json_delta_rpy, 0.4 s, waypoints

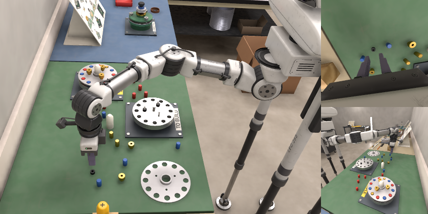R 846 231 936, 0 0 -100, 1 -100 0, 27. Base. Camera 744 895 1729, -11 -75 -65, -99 7 8

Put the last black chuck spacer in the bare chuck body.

{"arm": {"position": {"x": 2.4, "y": 2.3, "z": -61.9}, "rotation": {"roll": 0.1, "pitch": -0.4, "yaw": 0.0}}, "base": {"forward": -0.2, "left": -0.2, "turn_left": 0.0}}
